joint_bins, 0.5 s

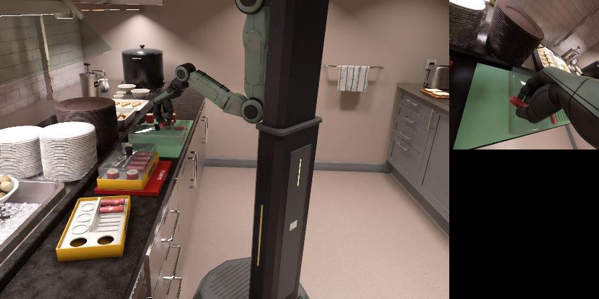R joints -19 -9 125 -5 -81 5, 468 136 1021, -3 -3 -100, 98 22 -4, 16, tips 20 38 149, 31 73 150, 9 73 150, -13 50 73. Torso joints 834. Base. Camera -826 1031 1510, 66 -65 -37, -70 -72 2

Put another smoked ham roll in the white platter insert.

69 122 144 156 115 87 3 128 128 128 128 128 128 128 128 128 128 128 128 128 128 128 128
